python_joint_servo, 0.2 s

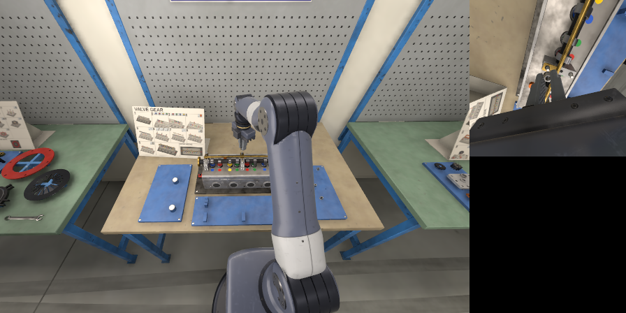R joints -12 47 64 0 70 -115, 595 116 211, -1 -1 -100, -80 -60 1, 12. Torso joints 588. Base. Head 0 48. Camera 20 154 778, 67 0 -74, 0 -100 0
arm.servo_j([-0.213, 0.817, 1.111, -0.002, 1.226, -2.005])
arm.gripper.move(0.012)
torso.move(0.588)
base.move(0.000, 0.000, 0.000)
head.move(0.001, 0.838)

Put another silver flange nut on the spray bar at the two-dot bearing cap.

arm.servo_j([-0.214, 0.824, 1.115, -0.002, 1.216, -2.005])
arm.gripper.move(0.000)
head.move(0.000, 0.837)
